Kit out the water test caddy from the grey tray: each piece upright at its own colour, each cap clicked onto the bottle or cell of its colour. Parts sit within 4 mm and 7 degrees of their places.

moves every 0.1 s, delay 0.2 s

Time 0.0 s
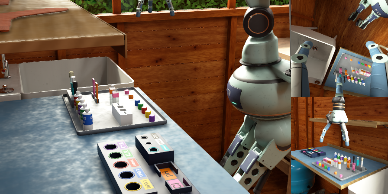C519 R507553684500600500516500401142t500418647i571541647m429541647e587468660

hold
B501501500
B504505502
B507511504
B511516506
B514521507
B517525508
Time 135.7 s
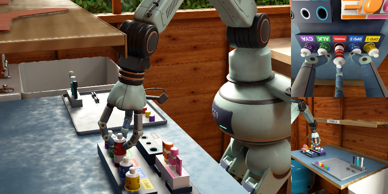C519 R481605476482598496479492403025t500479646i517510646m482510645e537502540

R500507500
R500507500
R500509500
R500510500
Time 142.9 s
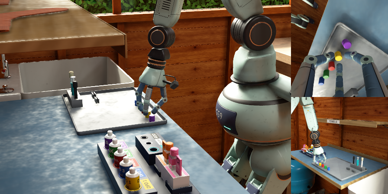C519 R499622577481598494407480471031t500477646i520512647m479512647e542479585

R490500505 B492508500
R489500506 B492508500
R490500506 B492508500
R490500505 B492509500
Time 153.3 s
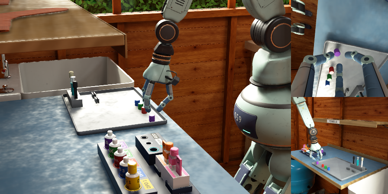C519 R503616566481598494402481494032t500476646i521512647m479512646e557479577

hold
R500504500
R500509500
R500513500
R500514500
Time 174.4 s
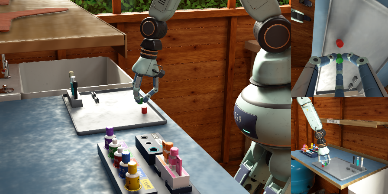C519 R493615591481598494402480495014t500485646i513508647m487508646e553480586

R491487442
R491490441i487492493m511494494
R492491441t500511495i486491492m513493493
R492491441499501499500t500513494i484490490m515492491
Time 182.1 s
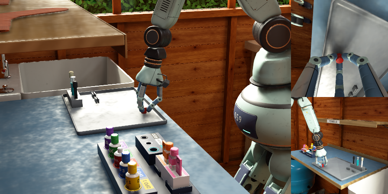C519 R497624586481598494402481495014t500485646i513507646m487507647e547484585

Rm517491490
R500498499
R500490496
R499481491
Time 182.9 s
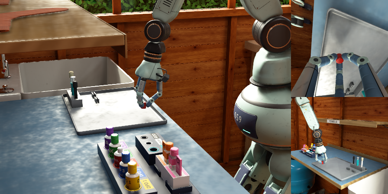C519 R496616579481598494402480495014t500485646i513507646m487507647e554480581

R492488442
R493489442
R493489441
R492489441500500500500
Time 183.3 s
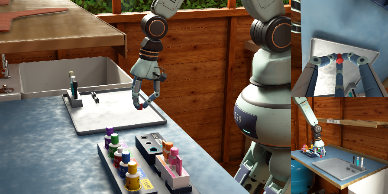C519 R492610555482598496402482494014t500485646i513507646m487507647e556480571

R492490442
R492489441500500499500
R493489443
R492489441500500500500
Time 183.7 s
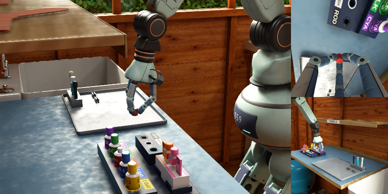C519 R489605529482598497402482494014t500485646i513507646m487507647e554484561

R492490442500500500500
R493490442
R493490443500500500500
R493491446
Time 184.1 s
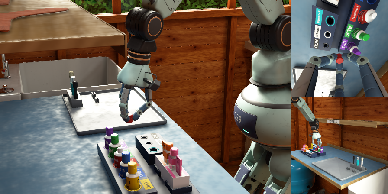C519 R485600504483599498402483494014t500485646i513507646m487507647e552491549

R493496452500500500500
R495502461
R497510474
R498514486
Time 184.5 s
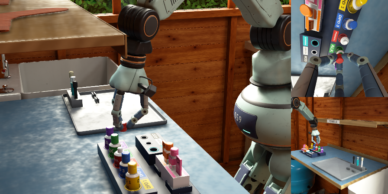C519 R482598481484599499402484494014t500485646i513507646m487507647e549502537

R499510494
R499504498
hold
hold
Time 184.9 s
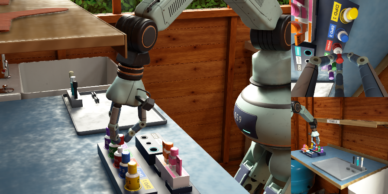C519 R481602476483599499402483494014t500485646i513507646m487507647e547506534

R500502501
R500505501
R500507501499500500500
R500507500
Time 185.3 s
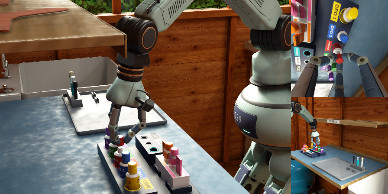C519 R481603476483599498402483494014t500485646i513507646m487507647e547507534

R500508500
R500509500
R500506500
hold
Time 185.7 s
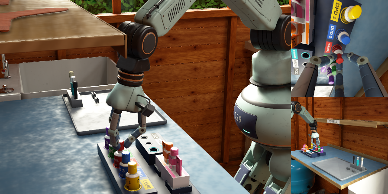C519 R481607476483599498402483494014t500485646i513507646m487507647e547508534

hold
Rt500509496i487494494m513493493
R500499500t500503499i496498498m505497498
R500498500t500499500i501500500m499500500
R500497500t500497500i503501500m497501500
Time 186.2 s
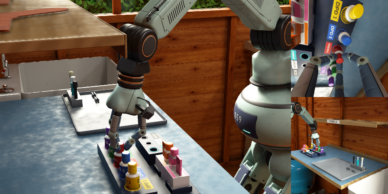C519 R481607476483599498402483494014t500485646i514508647m487507647e547508534

R500490500t500495499i504502499m496502499
R500482501t500492499i507504499m493505499
R499474504t500494500i505503500m494504500
R496469511m497502500
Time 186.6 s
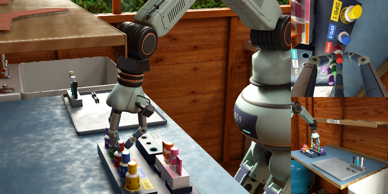C519 R481604476483599497402483494022t500481646i517509646m484509647e547506535

R490468526501498500500
R484470541501496500500
R481478551500496500500
R480487556500496500500
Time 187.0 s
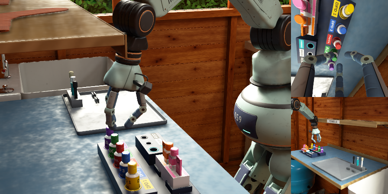C519 R478591484483599498402483492032t500476646i521511646m479512647e549498543

R479493558501495501500
R478496558501495501500
R478498558501496501500
R478498558501496501500
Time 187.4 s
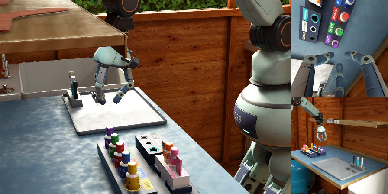C519 R470585508482598496403482485032t500476646i521511646m479512647e548491556

R479498557501495501500
R479498558501495501500
R478497559501496501500
R479497558501496501500
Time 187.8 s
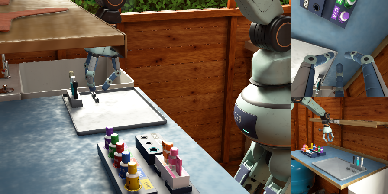C519 R460585534481598496404481478032t500476646i521511646m479512647e546488566

R479498558501496501500
R478498558501496501500
R478498558501495501500
R479498557501495501500
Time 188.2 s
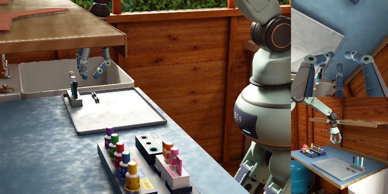C519 R451583559480598495406480472032t500476646i521511646m479512646e542489576

R479499558501496501500
R479501558500496501500
R479507555500496502500
R481514551501496502500
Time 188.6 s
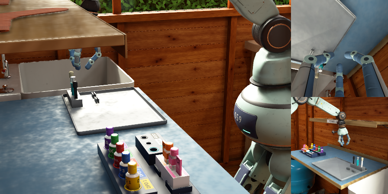C519 R442583585480598494409479465032t500476646i521511646m479512646e536495587

R485521540501497501500
R490527529501498501500
R494527515
R498522505
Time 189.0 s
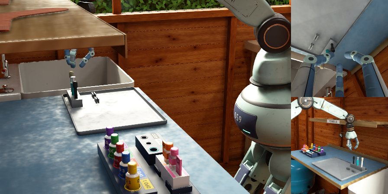C519 R434590605479597493411478460032t500476646i521511646m479512647e529504596

R500513501
hold
hold
hold
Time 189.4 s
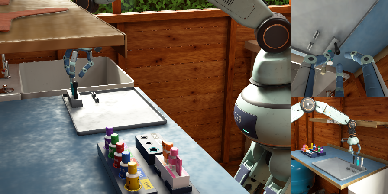C519 R433598607478597493411477460032t500476646i521511646m479512646e527506596

R500505499
R501511499
R501515500
R500516500
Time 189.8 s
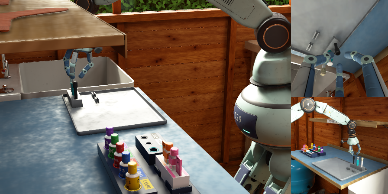C519 R434600607478597493411477460032t500476646i521511646m479512646e527507596

R500515500
R500512500
R500507500
hold
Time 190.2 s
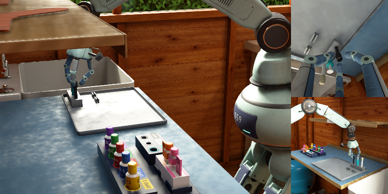C519 R434606607478597493411477460032t500476646i521511646m479512646e525509596

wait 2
Rt500504500i496498500m504498500
hold
Rt500504500i496498500m504498500
Rt500504500i496498500m504497500
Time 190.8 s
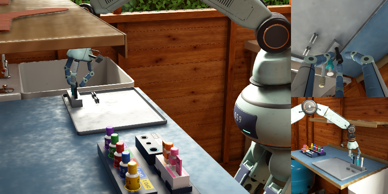C519 R434607607478597493411477460028t500478646i519511646m481511647e525509596

Rt500504500i496498500m504497500
Rt500504500i496498500m504497500
Rt500504500i496498500m505498500
Rt500502500i498499500m501500500
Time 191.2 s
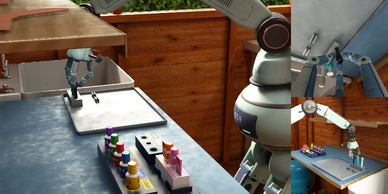C519 R434607607478597493411477460018t500483646i515508647m486508647e525509596

Rt500502499i496498498m504498498
Rt500505497i491495495m508495495
Rt500508496i489493493m512493493
Rm511494494
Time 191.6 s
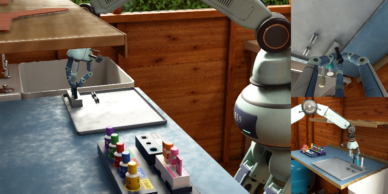C519 R434607607478597493411477460015t500484647i514508647m487508647e525509596

Ri490495494
Ri490495495
hold
hold
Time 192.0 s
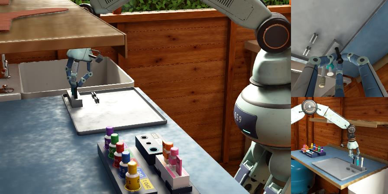C519 R434607607478597493411477460013t500485646i513507646m488507646e525509596

R500490500
R500480500
R500474499
R502474496
R510477485
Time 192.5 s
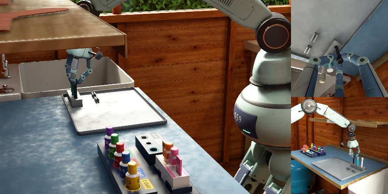C519 R434601607478597493411477460013t500485646i513507646m488507646e527506596

R518481473500500499500
R526488460
R531495453
R534498450
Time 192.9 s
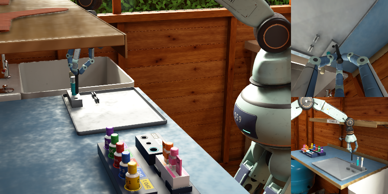C519 R439592599478597494411478460013t500485646i513507646m488507646e534497590

R534499449500500499500
R533500449
R533501449
R534500449500499499500
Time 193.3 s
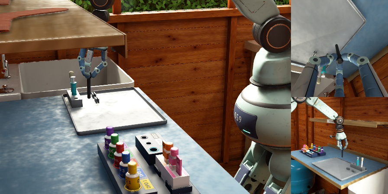C519 R454591577479598494411478460013t500485646i513507646m488507646e544487581

R534500449
R534500449500500498500
R533500451
R533500450
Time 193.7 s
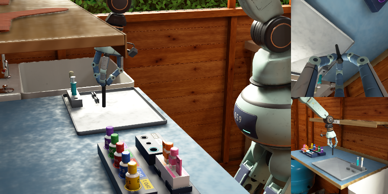C519 R468591555479598494411479459013t500485646i513507646m488507646e553482573

R533500450
R532500451
R531500453
R528501458499500499500
